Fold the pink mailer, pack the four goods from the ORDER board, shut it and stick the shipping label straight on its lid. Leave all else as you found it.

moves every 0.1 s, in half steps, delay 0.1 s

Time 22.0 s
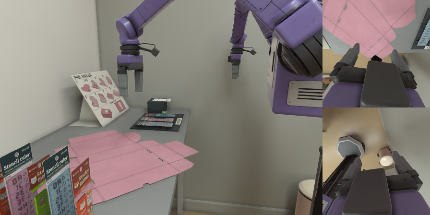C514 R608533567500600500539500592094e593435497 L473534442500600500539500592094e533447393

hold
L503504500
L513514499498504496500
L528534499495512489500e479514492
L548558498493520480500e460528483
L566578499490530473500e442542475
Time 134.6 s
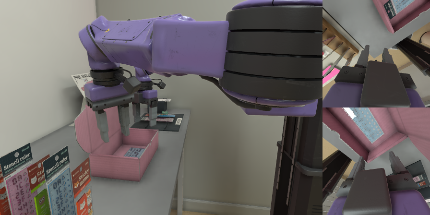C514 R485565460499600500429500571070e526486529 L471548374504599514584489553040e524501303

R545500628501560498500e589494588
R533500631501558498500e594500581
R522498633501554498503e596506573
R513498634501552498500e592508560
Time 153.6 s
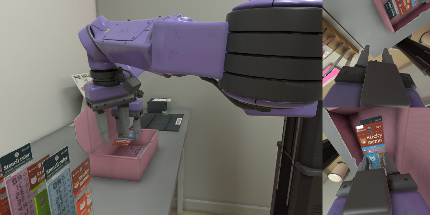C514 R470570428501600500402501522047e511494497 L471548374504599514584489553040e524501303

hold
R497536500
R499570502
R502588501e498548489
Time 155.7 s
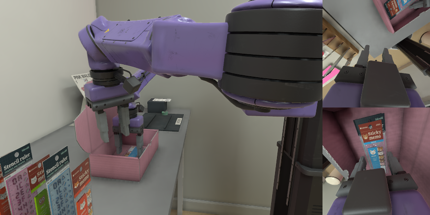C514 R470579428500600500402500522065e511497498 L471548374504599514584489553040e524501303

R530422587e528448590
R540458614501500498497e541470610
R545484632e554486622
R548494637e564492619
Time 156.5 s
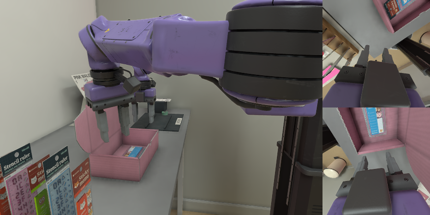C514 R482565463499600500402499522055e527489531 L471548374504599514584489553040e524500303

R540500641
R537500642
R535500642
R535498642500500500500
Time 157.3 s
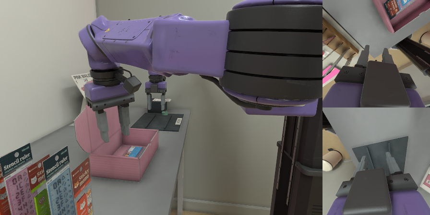C514 R495565514500600500402500522055e568495556 L471548374504599514584489553040e524500303

R533498641
R533500641
R535498642
R533498641
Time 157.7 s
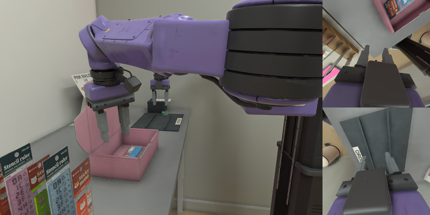C514 R500564538500600500402500522052e582497558 L471548374504599514584489553040e524500303

R533502641
R530512639
R520536631
R509556616502500501500
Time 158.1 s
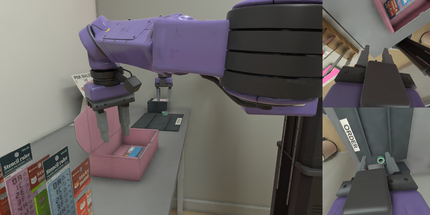C514 R505565562500600500402501522052e588499558 L471548374504599514584489553040e524500303

R502552578
hold
R499510512
hold
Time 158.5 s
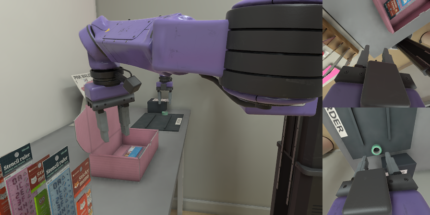C514 R506573575500600500402501522052e586499558 L471548374504599514584490553040e524500303

hold
hold
R497532498
R496562495
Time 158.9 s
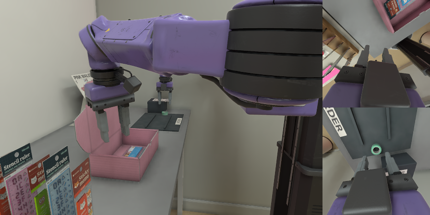C514 R506573575500600500402500522052e585499558 L471548374504599514584490553040e524500303

R498580496
R500572497
R500554500
R501536498
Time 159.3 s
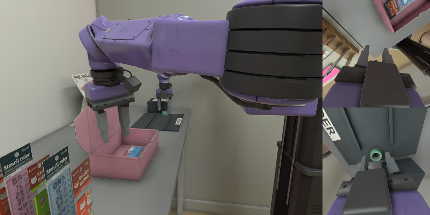C514 R505585574500600500402500522052e581499558 L471548374504599514584490553040e524500303

hold
R500508500
hold
R500500500500500500497
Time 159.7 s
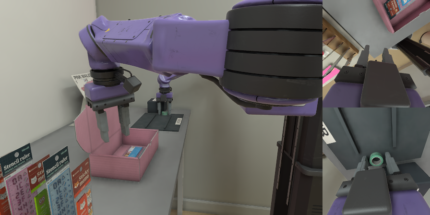C514 R505588574500600500402500522052e580499558 L471548374504599514584490553040e524500303

hold
R500498500500500500497
hold
R500500500500500500497
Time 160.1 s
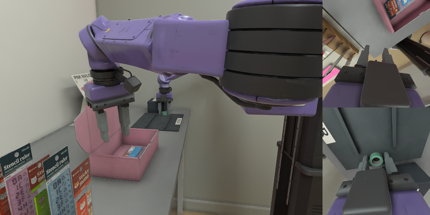C514 R505588574500600500402500522046e580499558 L471548374504599514584489553040e524500303

hold
R500500500500500500497
hold
R500500500500500500497
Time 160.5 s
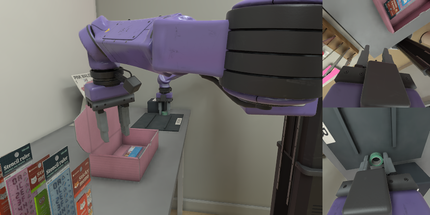C514 R505588574500600500402500522040e580499558 L471548374504599514584489553040e524500303

hold
R500500500500500500497
hold
R500500500500500500497
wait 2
R499468492
R495436476
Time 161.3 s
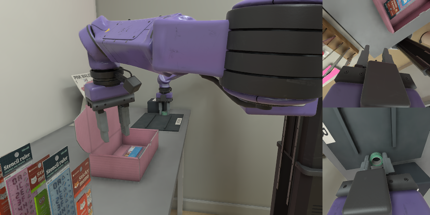C514 R505588574500600500402500522036e581499558 L471548374504599514584489553040e524500303

R488422442
R482430410
R478444385
R474454377
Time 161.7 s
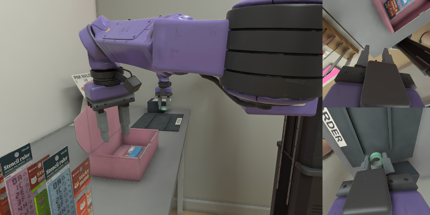C514 R503577564500600500402500522036e584498558 L471548374504599514584490553040e524500303

R475462372
R473468371e464492501
R475476368e451492499
R474484367e441490496
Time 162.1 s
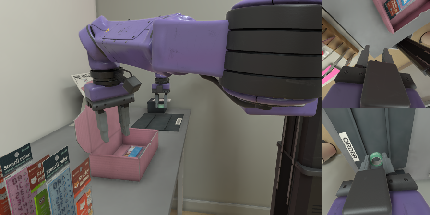C514 R499570542500600501402499522036e578497558 L471548374504599514584489553040e524501303

R474490367e433488493
R474492367
R474494367
R474492367
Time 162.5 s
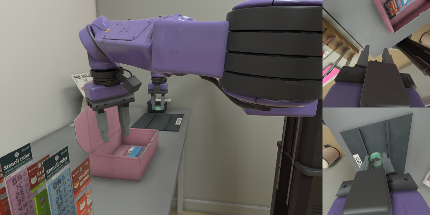C514 R494568519500600501402500522036e566494556 L471548374504599514584490553040e524501303

R474492367
R474492367e402482461
R473492368e401486452
R472494365e398484440
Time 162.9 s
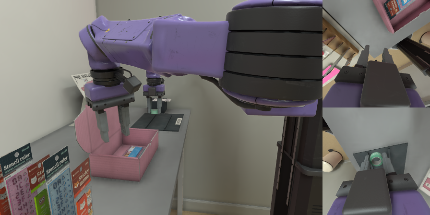C514 R490567497500600501402500522036e549491549 L471548374504599514584490553040e524500303

R471494367e399486431
R468494368e404488425
R465494368e407492414
R463496368e411494405
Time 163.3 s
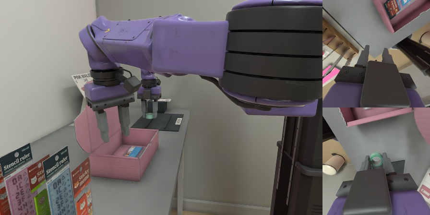C514 R485566474500600501402500522036e532488536 L471548374504599514584490553040e524500303

R460498372e421494402
R457500372e427500394
R457502372e434506390
R456506371e442514386
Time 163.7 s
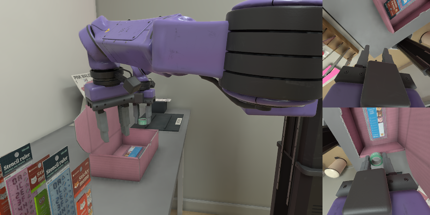C514 R479566451500600501402500522036e519488518 L471548374504599514584490553040e524501303

R455520375e450524382
R456532388e460536386
R467530424
hold
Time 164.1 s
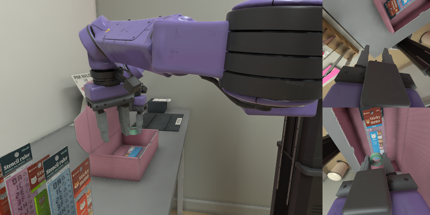C514 R472569430501600501402500522036e512493499 L471548373504599514584490553040e524500303

R493506490499500502500
R499500502
hold
hold
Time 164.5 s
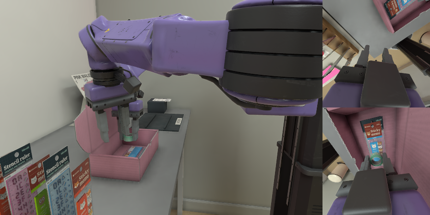C514 R471571428500600500402500522036e511493497 L471548374504599514584490553040e524500303

hold
hold
R498500503
hold
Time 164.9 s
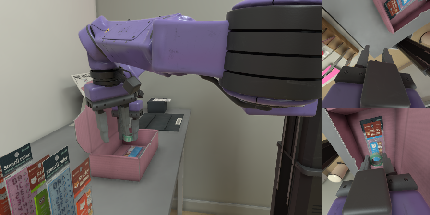C514 R470571428500600500402500522036e511493498 L471548374504599514584489553040e524500303

hold
hold
R500526500
R500552500
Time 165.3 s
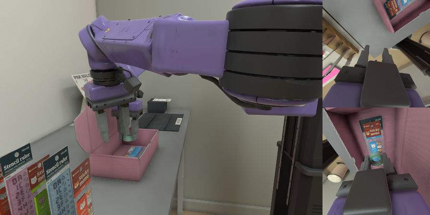C514 R470571428500600500402500522036e511494497 L471548374504599514584489553040e524500303

R502572501
R502572501e499542492
R500558500e499540492
R501542498
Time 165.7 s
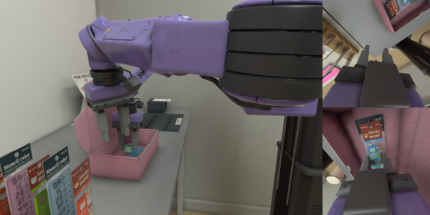C514 R470583428500600500402500522036e511500496 L471548374504599514584489553040e524501303

R501522498
hold
hold
hold
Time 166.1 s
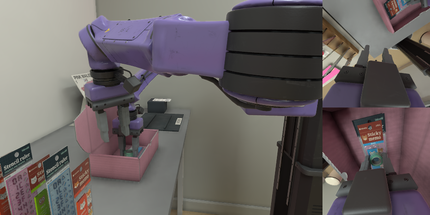C514 R470586428500600500402500522036e511502495 L471548374504599514584489553040e524501303

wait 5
R502500501500500500513
hold
hold
hold
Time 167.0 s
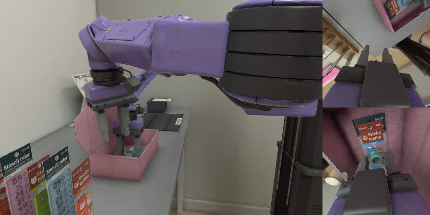C514 R470586428500600500402500522049e511502495 L471548374504599514584489553040e524501303

R500476500
R500434500
R504396508497500500500e504442528
R513382522494500501500e514432552
R527392547492502501494e525438581
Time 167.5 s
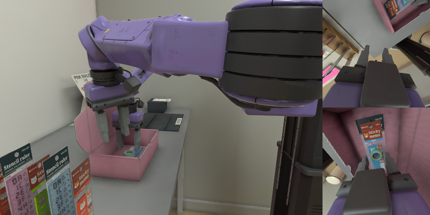C514 R471575428500600499402500522049e512494500 L471548373504599514584489553040e524500303

R540410571487504501500e541450610
R545426590483504503490e557464629 L492492507503510502497
R545434600480504503500e571480634 L479480515511530505500
R536434603478502503497e583488630 L468468524517548507497
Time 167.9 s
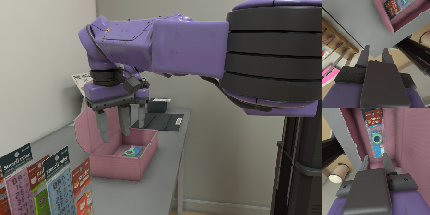C514 R476561438498600493403500523039e517487514 L470548374504599514585489552037e524501303

R523430601473500503500e592500622 L460462528520556510500
R507426599472498501496e593504606 L454460528522560511497
R494422600470498503500e593510590 L449462532522560511500
R475424595473496503500 L438464537520558510500
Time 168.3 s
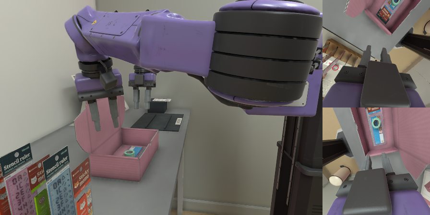C514 R480547458496597476403501524032e535487539 L463541378505597525598490519031e518501307

R450434588476498502500 L425468542518554509500
R420450572484498501500 L411476547517546507500
R395470555 L403484548515536506500
R401484534497498500497e458502466 L416492540511524505500
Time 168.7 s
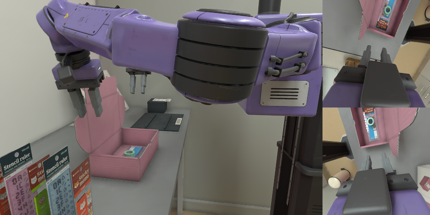C514 R471536472495593464402503522032e539487542 L450536385510594533599495487031e508502318

R437494515e469504475 L448496524
R474498505e485508489
hold
L503498500499500502500
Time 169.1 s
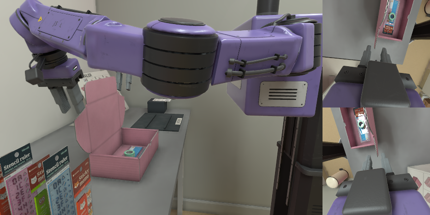C514 R460535475495593463402504521029e535488539 L441535390511593536598497479031e503502323

hold
hold
hold
hold
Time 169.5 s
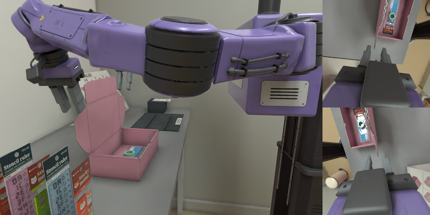C514 R460535475495593463402503521029e535488539 L441535389511593536598497478031e503502323

L503498500
hold
hold
hold
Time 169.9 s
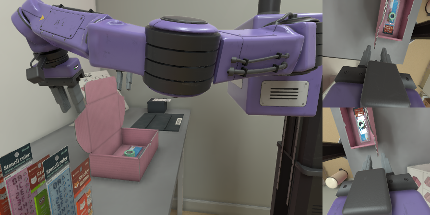C514 R460535475495593463402503521029e535488539 L442535389511593536598497479031e503502323

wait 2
L501498498
hold
L498498499
hold
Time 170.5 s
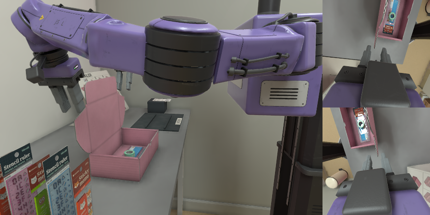C514 R460535475495593463402503521029e535488539 L442535389511593536598497479031e503501323

hold
hold
R499532487499502502497 L506532512502500501495
R497564473499502502491 L509564524502500501489e502532501
R496588465 L511588533e501544506
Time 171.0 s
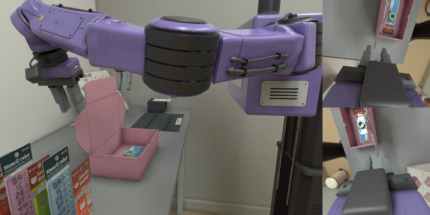C514 R460538474494593463402503522020e534490538 L442537390510593536598497479020e504503323

R493586465500500500496 L510584534502500501496e498542509
R495564474 L508566526e500532507
R497542483500500500484 L507542518500500500484
L504520508
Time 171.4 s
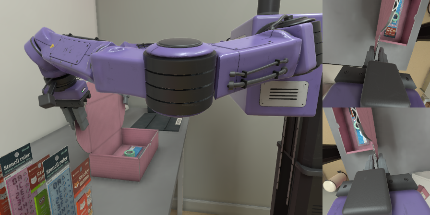C514 R459551469494593463402503522007e531494536 L443551395510593536598498479007e504509324

R502514494
hold
R498514496500502497500 L500514507500500497500
R502514494500512497500 L502514507500490497500
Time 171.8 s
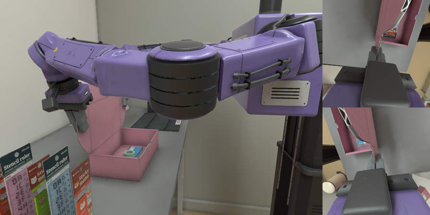C514 R460551468493593463403502522006e532494536 L444551395509593537598498479006e504509324

R506514492500528497500 L508514506498474499500
R513514489500554497500e518490516 L515514506498446499500
R519514484502580497500e519476514 L521514508498420499500
R522514477502606497500e512466507 L528514513497394498500
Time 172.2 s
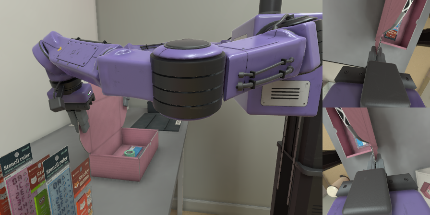C514 R461551468485593465409501541006e535492539 L445551395502593537600499498006e507509319

R523514472504622495500e495452489 L531514518497378498500e527486463
R520514465502630494500e474440464 L529514524497368498500e511484485
R516514462503630492500e453432436 L527514527495366496500e488484509
R508514462503630492500e439430411 L521514533496368495500e466484537
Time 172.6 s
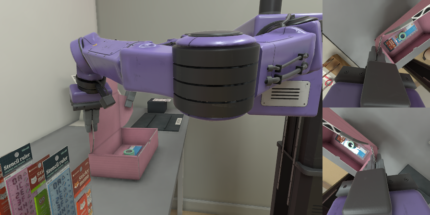C514 R465551464466592484459501591006e533482536 L451551397476593529577500564006e511506314

R503514462503624492500e435434393 L512514534498374496500e450480558
R496514468502608494500e444448394 L505514531498390496500e449480567
R496514475502588494500e456462408 L499514524497412498500e455482564
R496514485501554496500 L495514516498444496500
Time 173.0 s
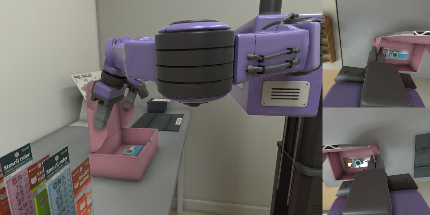C514 R465551458464593510529500596006e524472518 L454551403463593506515500599006e503502323

R499514494499522494500 L494514505498478496500
R504514505498474496500 L492514491501526496500
R508514516496434495500e528538570 L490514480501568496500
R507514525496400495500e544558599 L486514472501600496500
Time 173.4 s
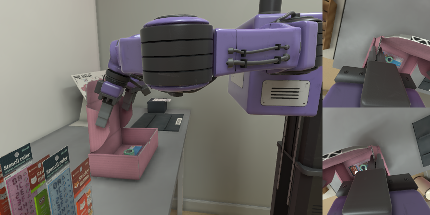C514 R465551457465593513535500594006e524472520 L454551403463593503509500600006e504502322

R504514528496386495500e553570603 L482514470499612494500
R501514526496396495500e547562582 L482514474499602494500
R497514520498418496523e534546552 L483514483500580497524
R497514510498450496500e519530529 L487514491500548497500
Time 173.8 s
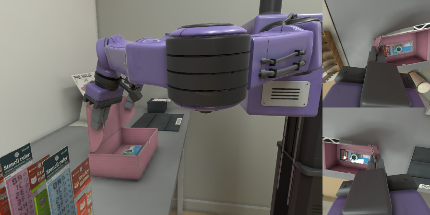C514 R465551462463593492481501598006e531480533 L452551399471593522559499580006e510505315

hold
hold
R512498504 L505490496
R546496519503498500500 L512458487500502500500
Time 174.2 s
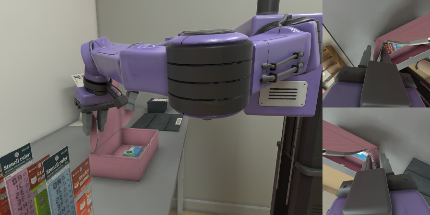C514 R465553463468593484460502592029e534484537 L450553398477593528575498566030e511506314

R581498532 L517422477498508499503e512474484
R599512521500516503500 L516394475493520500500e505462489
R597528497499540504503 L515384479487534501506e494458505
R579544466501560506500 L507392490480548500500e474460525
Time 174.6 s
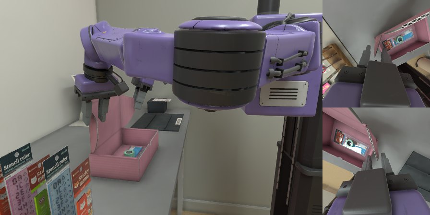C514 R475553467467593485461501592029e540483542 L452542395479594528578499563033e513502312

R561552448502572507500e432482440 L497406500476558499504
R551558438502576507500e409486411 L491418508471564499500
R545556442501574508500 L490424517471566499503
R532538459500554507500 L492434541470564500500
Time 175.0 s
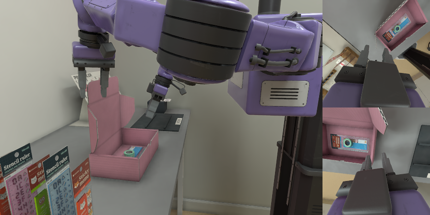C514 R487561460460592500498499600032e532481535 L453525394486597521593505536042e508496317

L496448566474560501500
L497470595477550501500
L496488614482542501500e456480611
L496502624484536501500e460488622
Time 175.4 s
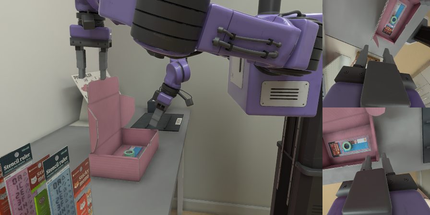C514 R491566454458590510522500598032e524480524 L451515406493599508600508496045e497486337

R500500500 L496506616487532501500e468494621
L500504582492520501500
L501502543496510502500
hold
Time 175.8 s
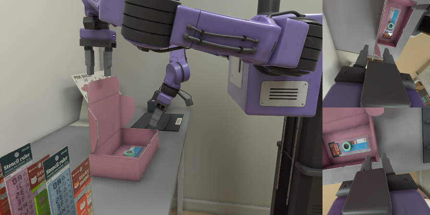C514 R491566455458590509522500598032e524480524 L451516423494600502598506479045e493485351

hold
hold
hold
hold
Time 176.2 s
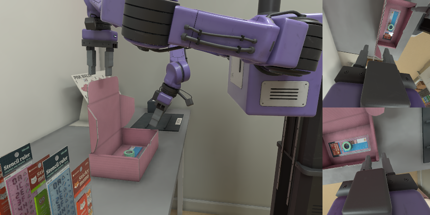C514 R491566454458590509522500598032e525480524 L451516424493600502597507478045e493485353

R484540505500502500500 L503526500500500500495
R468576506498502499497e482552491 L504552501500500500491
R460594508e478564486 L503572500
R464582508500500500497e485556494 L499574502498502499494
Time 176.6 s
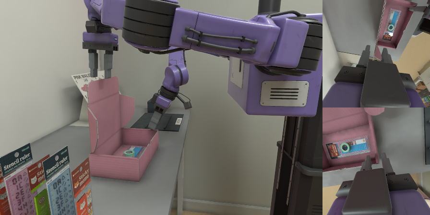C514 R489571455459591510523500597029e523483524 L451519424493600502597507478036e493487352

R475556507500500500500 L499556502
R486532505500500500481 L499534502500500500470
hold
R497508500
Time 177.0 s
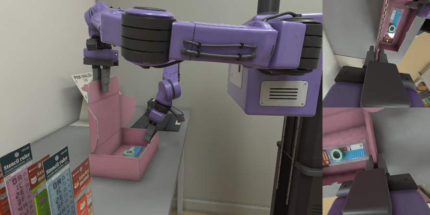C514 R484582456459591510523500597013e521490522 L451529425493600501597507477007e492493351

L497506500
hold
L492506501502500507500
L485506504504500515500e502520487
